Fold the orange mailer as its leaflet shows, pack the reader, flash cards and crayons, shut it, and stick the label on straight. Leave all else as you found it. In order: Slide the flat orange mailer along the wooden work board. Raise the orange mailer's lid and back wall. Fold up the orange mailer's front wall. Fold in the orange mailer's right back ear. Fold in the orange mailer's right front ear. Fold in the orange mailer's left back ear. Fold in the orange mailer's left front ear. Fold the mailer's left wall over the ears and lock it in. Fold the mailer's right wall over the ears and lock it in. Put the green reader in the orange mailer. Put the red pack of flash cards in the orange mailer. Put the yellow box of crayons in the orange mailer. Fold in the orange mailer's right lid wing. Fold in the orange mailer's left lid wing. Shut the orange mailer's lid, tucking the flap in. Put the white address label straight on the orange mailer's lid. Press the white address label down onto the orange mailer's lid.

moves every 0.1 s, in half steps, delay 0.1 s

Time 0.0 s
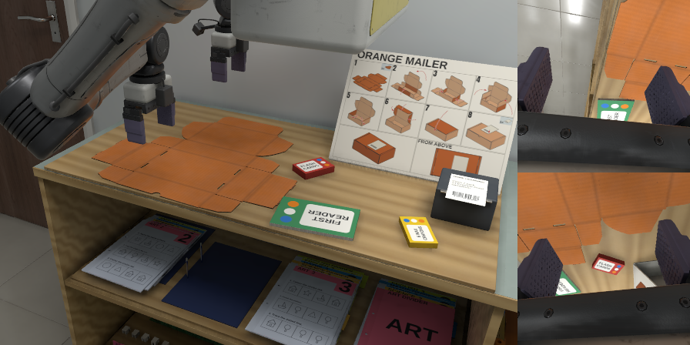C528 R481604566500600500542500591094e563554572 L445611490500600500542500591094e425570411

hold
R500494500 L500494500
R500480500e500482500 L500480500e500482500
R499464502e500464500 L500464500e500464500
R499454502e499454502 L499454502e500454500
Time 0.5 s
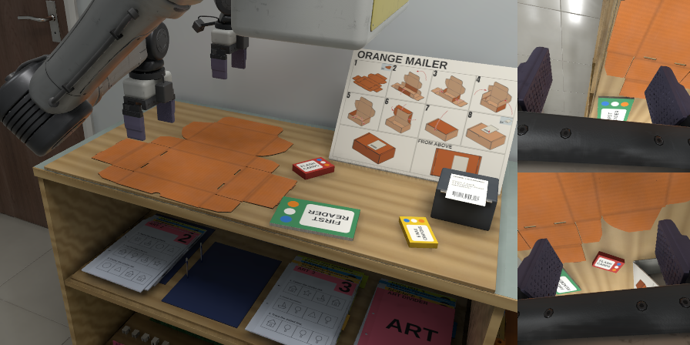C528 R481598567500600500542500591094e563550573 L445606490500600500542500591094e425566411

R500450500e499454502 L500452500e499456502
R501452498e499456502 L500452500e499456502
R500464500e501462498 L500462500e500460500
R500480500e500472496 L500480500e503470499
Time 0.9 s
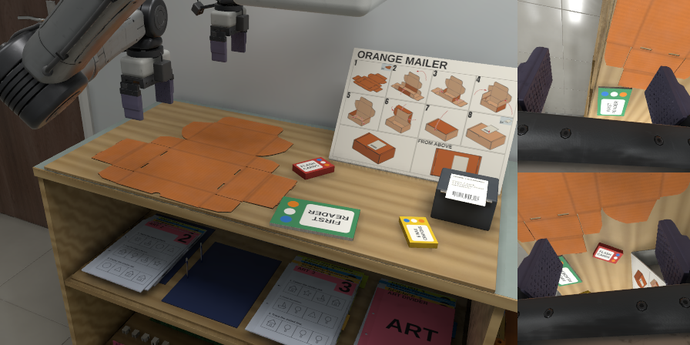C528 R481589567500600500542500591094e563540573 L445597490500600500542500591094e425556411

hold
hold
hold
hold
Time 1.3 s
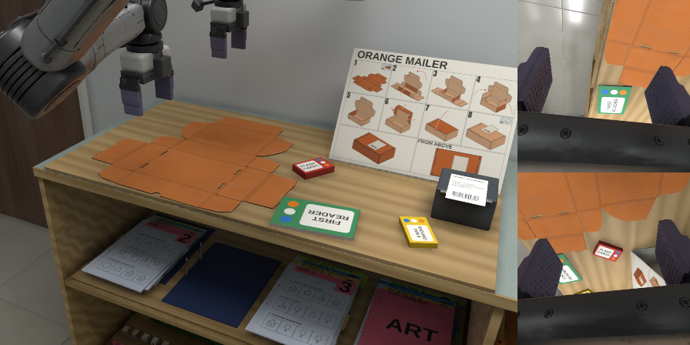C528 R481589566500600500542500591094e563539572 L445596490500600500542500591094e425555411

R502502492500496500460 L503500495500504500460
R512516447500472500460 L517510459500528500460
R523532399500444500460 L534522421500556500460
R529542375500432500500 L542530398500568500500
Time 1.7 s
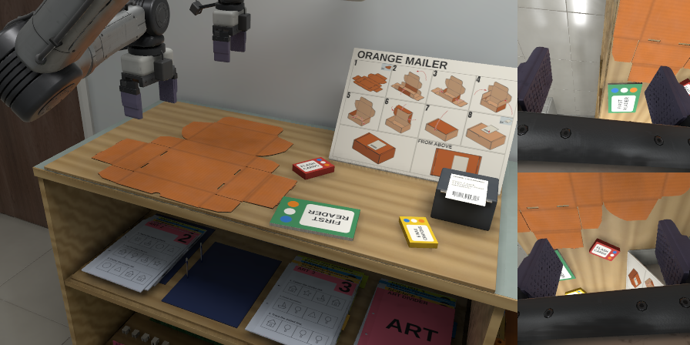C528 R485593552500600501515499599089e564540571 L450600479500600500566500575091e424555404

R529540375500432500500 L543528401500568500500
R528538377498432499460 L541528404498568499460
R528538377498432499460 L542528402498568499460e484484435
R528538377498432499460 L542528402500568500460e485480438
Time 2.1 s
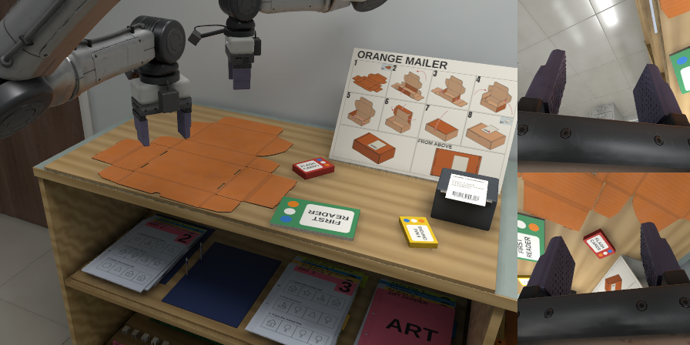C528 R491602525500600500463500593053e563549565 L459606457500600500595500532055e420553388

R528538377500432500460 L541526404500568500460
R527538379500432500460 L541526404498568499460
R528538377500434500461 L542528402498568499460
R526538376498434499500 L541528404500568500500
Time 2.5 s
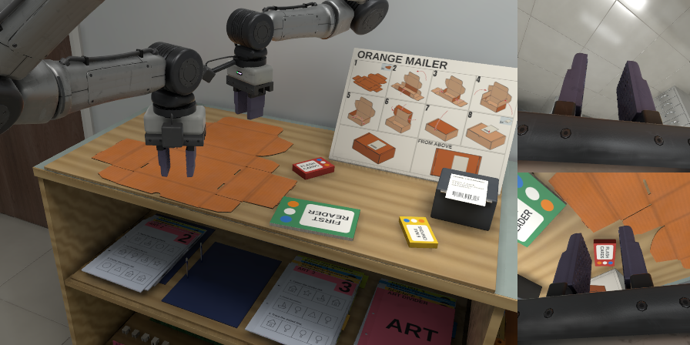C528 R497611497500600500422499562017e558561555 L468612436500600500598500481019e419549374

R526536385498436499500 L540524410500562500500e496484460
R515522431500460500500 L524514445498538499500
R506506480 L508504484
L500500504500502500500
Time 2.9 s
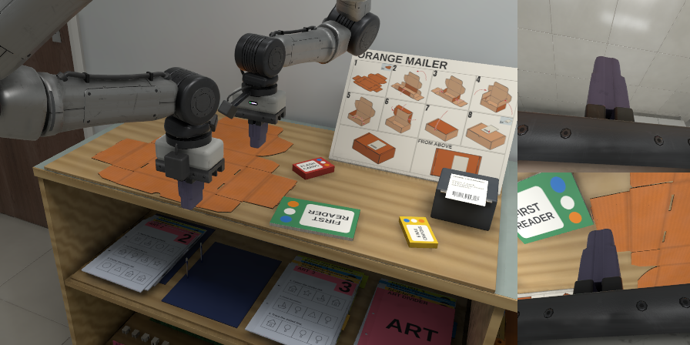C528 R500614485500600501409499541000e553568547 L473614426500600500591500458000e418547369

hold
hold
B501500497
B504500491
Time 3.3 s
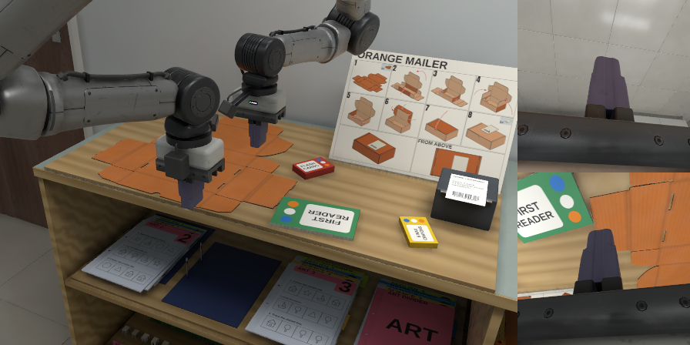C528 R500614485500600500409500542000e553568547 L473614426500600500590500457000e418547369

B507500483
L497500501 B510500476
B512500470
B515501464
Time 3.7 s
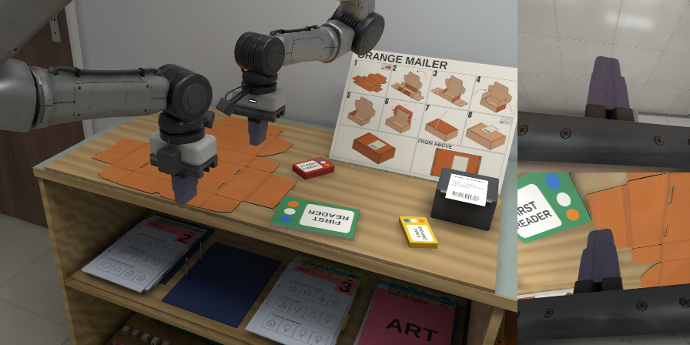C528 R500614489500600500413500550000e557568546 L467614433500600500587500450000e410547378

B519502458
B522502452
B525503446
B527505442
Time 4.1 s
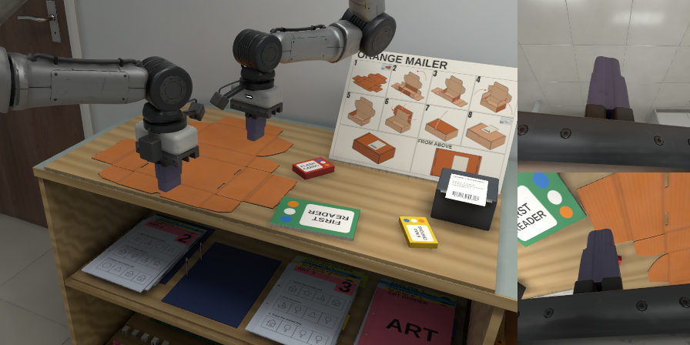C528 R498614495500600500420500561000e564568544 L459614443500600500579500439000e393547399

R498500499 B530507437
B533508433
B535511429
B537515425
